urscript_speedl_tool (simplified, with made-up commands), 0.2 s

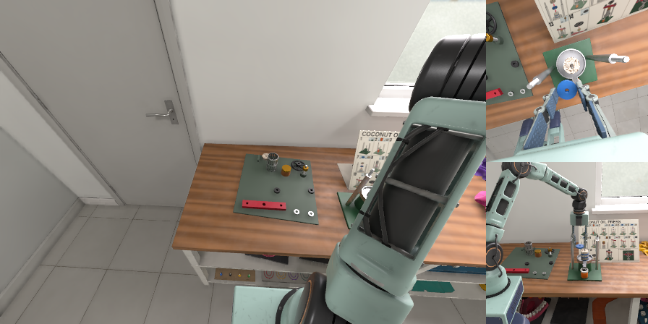R 514 524 402, 0 100 0, 99 0 -11, 45. Base. Camera 738, 0 71 70, 100 0 0

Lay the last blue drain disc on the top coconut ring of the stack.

speedl(in_tool([0.109, 0.089, -0.007, 0.00, 0.00, 0.00]), a=5)
rq_move(179)
set_base([0.000, 0.000, 0.00])
